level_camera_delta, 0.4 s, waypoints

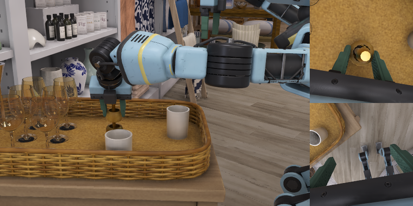R 191 173 1270, 0 100 0, 43 0 90, 110. L -114 368 1006, 1 89 45, 100 0 -2, 41. Camera 483, 0 32 95, 100 -1 0

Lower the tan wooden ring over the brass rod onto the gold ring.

R500500500 L499519500501500500527
